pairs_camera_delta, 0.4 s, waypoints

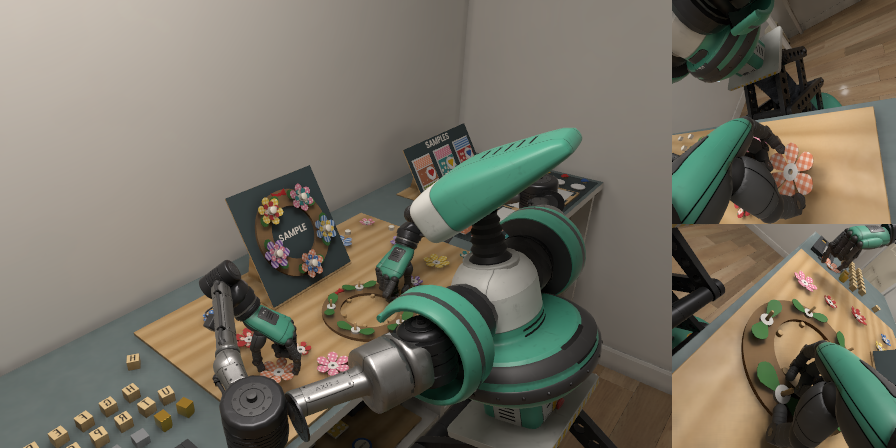R 161 191 1418, 6 89 44, -66 37 -65, 18, tips 17 24 107, 17 70 108, 7 44 74, -10 41 65, -22 39 59. L -118 292 1119, 2 89 45, -99 -5 14, 35, tips 15 -12 124, 15 -82 126, 6 -43 72, -10 -40 63, -22 -40 57. Base. Camera 829, -2 -89 -45

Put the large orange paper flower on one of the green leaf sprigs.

R: position x=+0 y=-6 z=-3 rotation rx=+0.0 ry=+0.1 rz=+0.4 thumb thumb_x=+0 thumb_y=+0 thumb_z=+0 index index_x=+0 index_y=+0 index_z=+0 middle middle_x=+0 middle_y=+0 middle_z=+0 ring ring_x=+0 ring_y=+0 ring_z=+0 little little_x=+0 little_y=+0 little_z=+0 | L: position x=+1 y=-15 z=+5 rotation rx=-0.2 ry=-7.2 rz=-3.7 grip=-2 thumb thumb_x=+0 thumb_y=-1 thumb_z=+0 index index_x=+0 index_y=+1 index_z=+0 middle middle_x=+0 middle_y=+0 middle_z=+1 ring ring_x=+0 ring_y=+0 ring_z=+1 little little_x=+0 little_y=+0 little_z=+0 | base forward=+0 left=+0 turn_left=+0.0
